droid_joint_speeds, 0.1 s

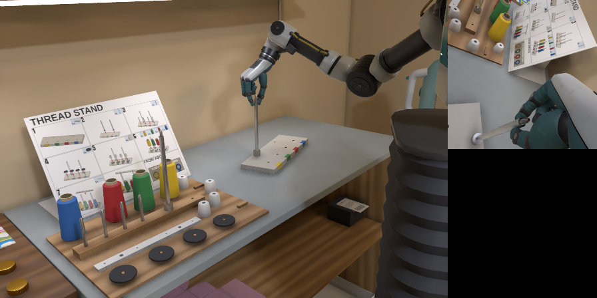R joints 39 38 79 60 -93 -41, 544 -418 213, -1 0 -100, 75 66 -1, 1, tips 14 35 124, 16 57 125, 6 44 73, -10 40 65, -22 39 58. Torso joints 452. Base. Camera 232 861 523, 30 -89 -34, -95 -30 -5

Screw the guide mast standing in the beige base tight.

[-0.47, -0.21, 0.74, -1.34, 0.32, 2.04, 1.00, 0.005, 0.018, -0.003, 0.006, -0.022, -0.012, 0.000, 0.002, -0.015, 0.000, -0.003, -0.014, 0.009, 0.000, -0.014, 0.000, 0.000, 0.000, 0.00]
